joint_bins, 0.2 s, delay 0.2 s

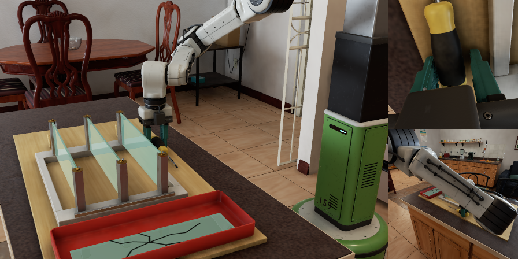R joints 79 64 -121 130 51 -86 -30, 670 -79 26, 0 0 -100, 100 0 0, 43. Torso joints 568. Base. Camera 1110 1123 551, -40 -85 -35, -90 43 1

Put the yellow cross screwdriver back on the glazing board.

126 138 149 143 150 115 134 248 128 128 128 128
